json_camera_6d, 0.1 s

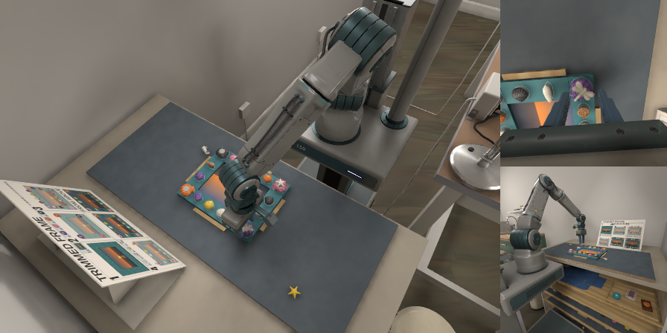R -14 156 859, 4 58 81, -58 68 -45, 43. Base. Camera 864, -4 -58 -82
{"arm": {"position": [-0.014, 0.156, 0.859], "rotation": [0.812, 0.456, -0.364, -0.583, 0.676, -0.451], "gripper": 0.043}, "base": [0.000, 0.000, 0.000]}

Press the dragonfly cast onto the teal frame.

{"arm": {"position": [-0.014, 0.156, 0.859], "rotation": [0.812, 0.457, -0.365, -0.583, 0.677, -0.449], "gripper": 0.003}, "base": [0.000, 0.000, 0.000]}
